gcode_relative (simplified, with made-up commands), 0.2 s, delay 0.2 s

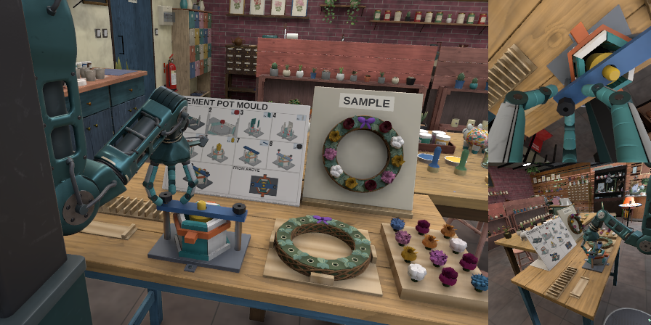R 360 -64 132, 0 0 -100, -95 -32 0, 47, tips 0 -31 153, 27 16 153, -29 17 153. Base. Camera -361 -327 520, 92 12 -37, 14 -99 4

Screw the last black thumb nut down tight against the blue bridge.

G91 G1 X-19.3 Y15.1 Z0.2 A-0.1 B0.0 C6.4 S44.7
M100 (middle) 0.9 0.1 0.0
